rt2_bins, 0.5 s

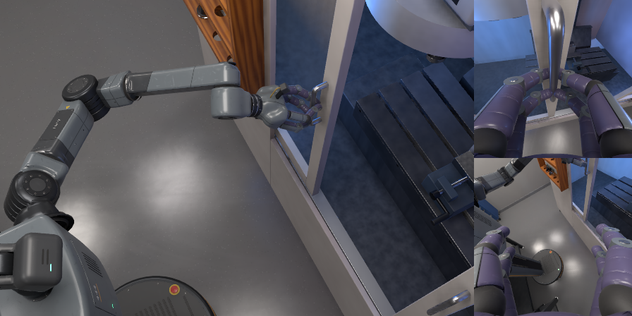R 388 -293 1495, 18 78 -60, 89 -39 -24, 151, tips 22 -87 176, 22 87 176, -22 87 176, -22 -87 176. L 808 191 1343, 84 -18 -51, -22 -98 0, 0, tips 22 8 176, 22 -5 175, -22 -9 174, -22 11 174. Camera 380 -384 2626, 13 38 -91, 89 -44 -6

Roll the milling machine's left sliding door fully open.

0 128 129 128 128 128 128 0 128 128 128 128 128 128 128 128 128 128 128 128 128 214 128 128 128 138 255 128 128 128 128 128 128 128 128 128 128 128 128
